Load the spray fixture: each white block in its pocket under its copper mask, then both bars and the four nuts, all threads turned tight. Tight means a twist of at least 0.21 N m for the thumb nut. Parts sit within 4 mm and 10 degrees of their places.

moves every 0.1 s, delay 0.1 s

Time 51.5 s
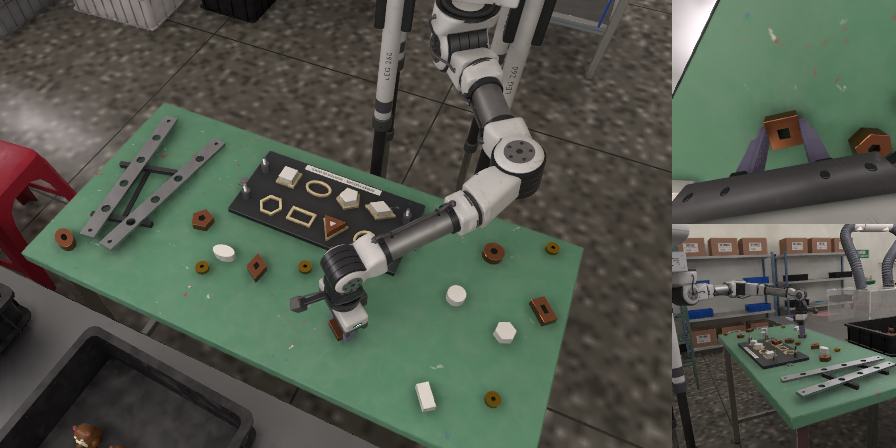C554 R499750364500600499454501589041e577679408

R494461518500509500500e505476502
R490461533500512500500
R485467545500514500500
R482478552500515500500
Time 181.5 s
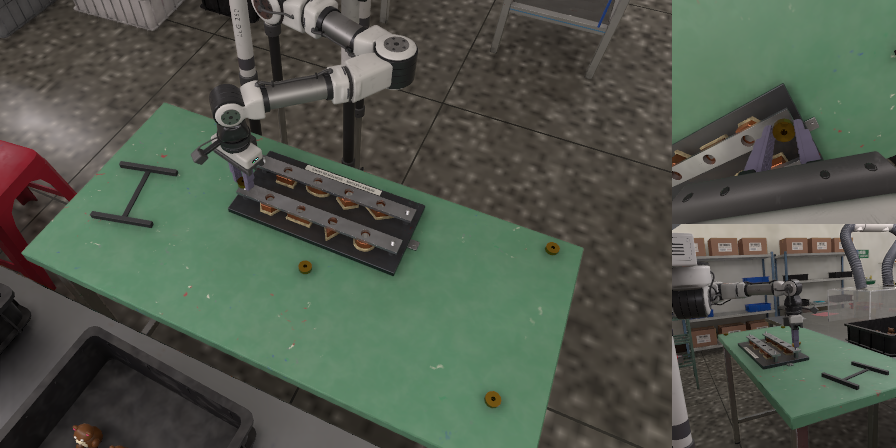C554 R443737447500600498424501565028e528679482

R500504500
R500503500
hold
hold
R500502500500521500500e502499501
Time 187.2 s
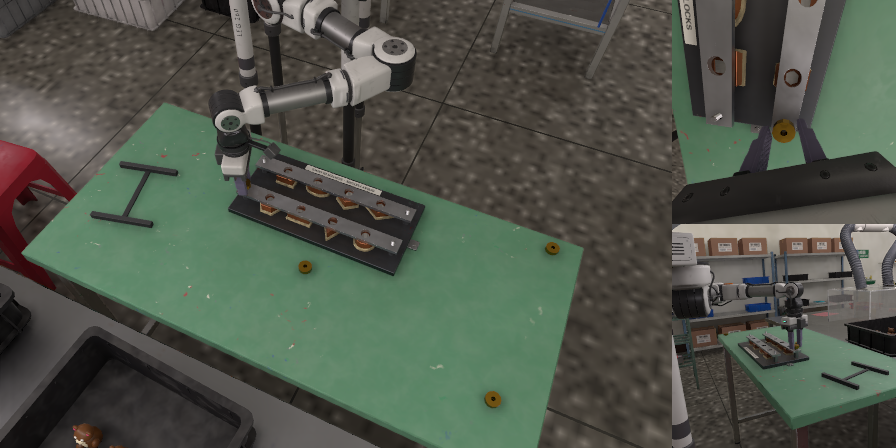C554 R444739447501600501498501400036e527679481

R500500500500500500464
hold
hold
hold
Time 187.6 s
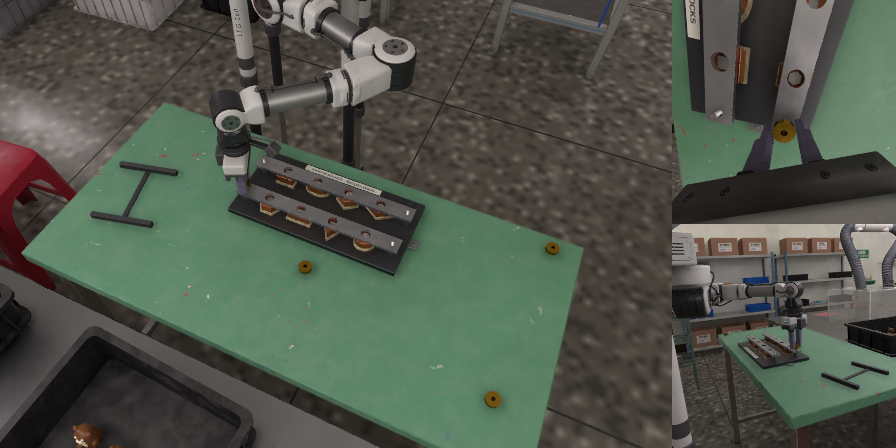C554 R444739447501600501501501400028e527680481

hold
hold
R500500500500523500500
R500500500500546501500e500499500
R500500500500558501500
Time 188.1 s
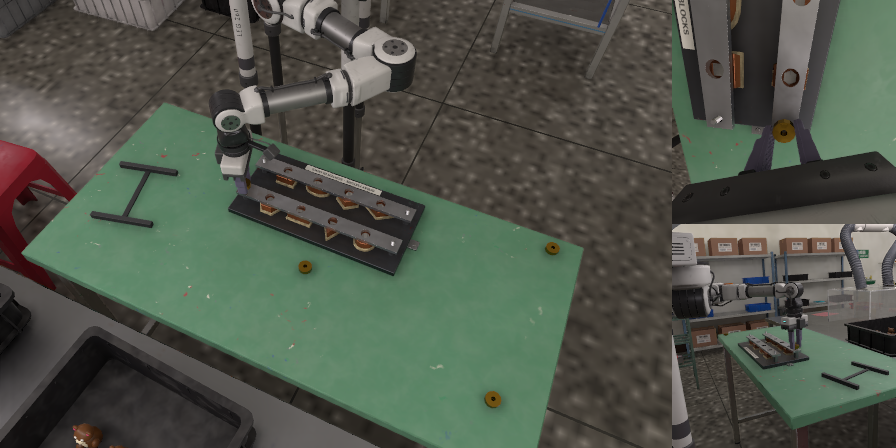C554 R444739447501600501471501404028e527680481

R500500500500558501500e500498500
R500500500500559500500
R500500500500559501500
R500500500500559501500e501501501
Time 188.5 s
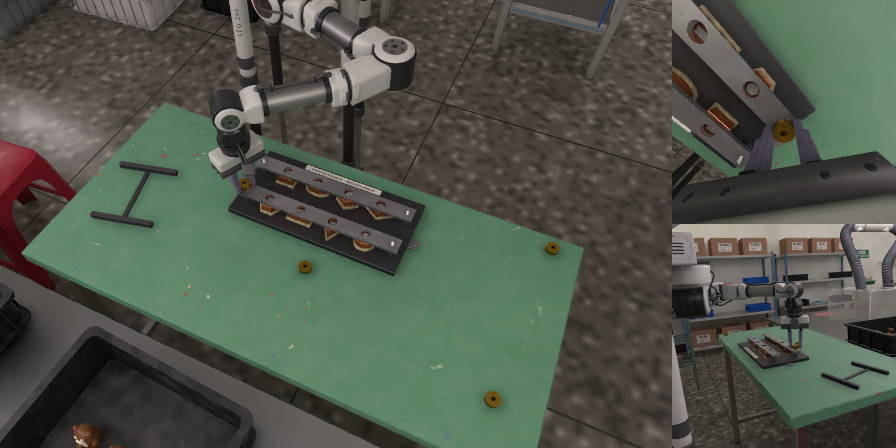C554 R444739447501600500410501456028e527680481

R500500500499559501500
R500500500499559501500e501498501
R499500500500559501500
R499500500500559501500e501499500
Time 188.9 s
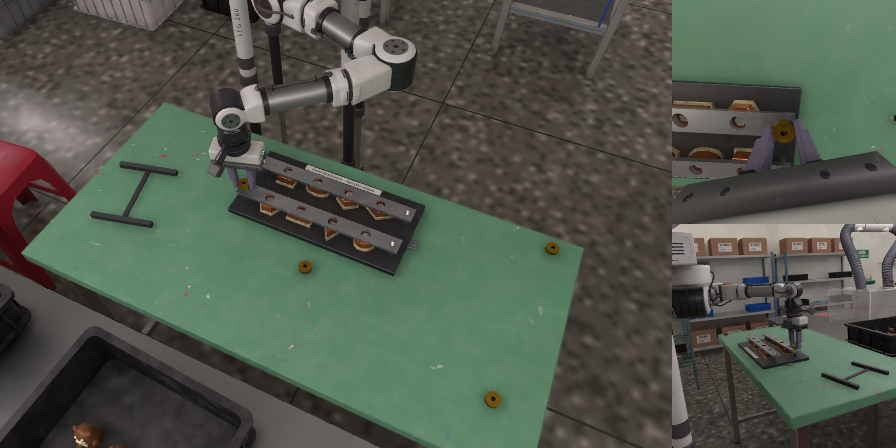C554 R444739447501600499403501526028e527680482

R499500500500559501500
R499500500500559501500e503500502
R499500500500559501500
R499500500500559501500e503500502
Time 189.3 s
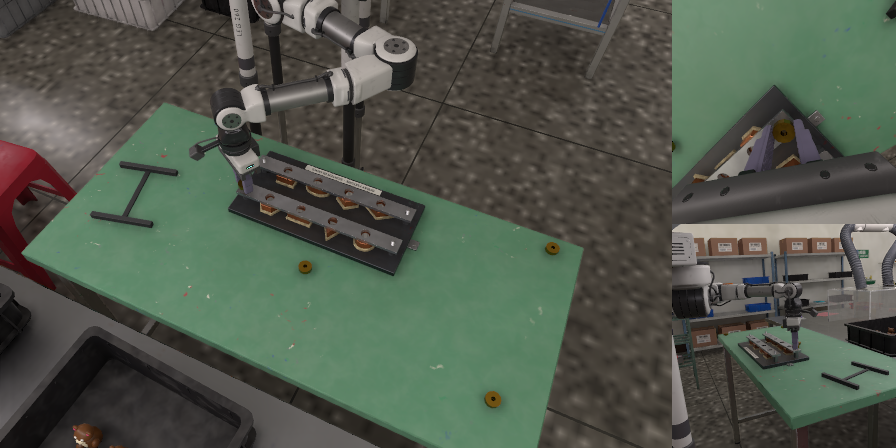C554 R444739447500600499463501593028e528679482

R499500500500558501500
R499500500500558501500e501500500
R499500500500559501500
R499500500500559501500e502500501
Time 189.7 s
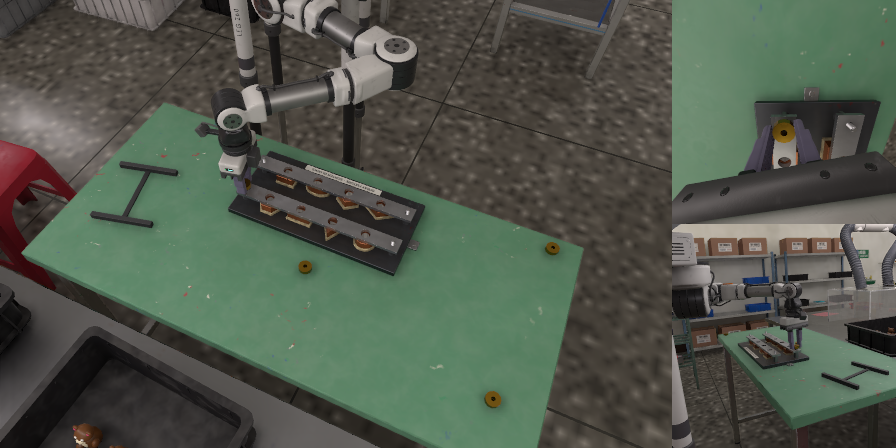C554 R444739447499600499542501591028e528679482

R499500500500559501500
R499500500500559501500e500500500
R499500500500559501500
R499500500500559501500
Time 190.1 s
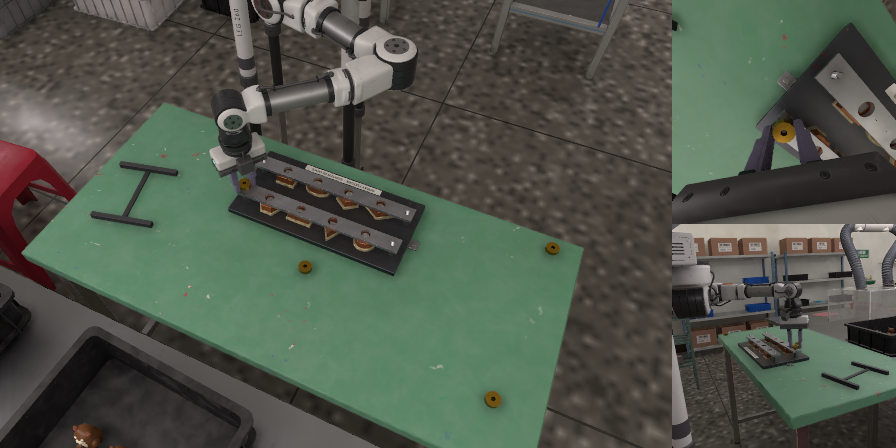C554 R444739447499600500595501531028e528679482

R500500500501559501500e501500500
R500500500501559501500
R500500500500559501500
R500500500500559502500e500500500
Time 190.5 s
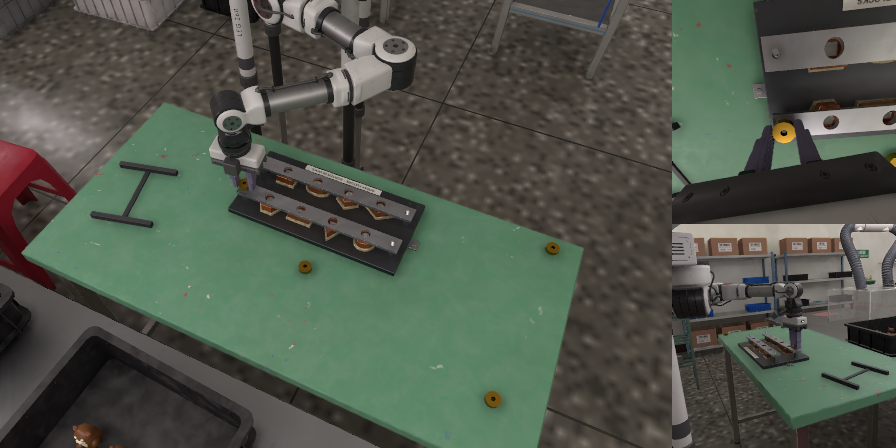C554 R444739447500600501587500451028e527680482

R500500500501555501510
R500500500501536501508
R500500500501515501500
hold
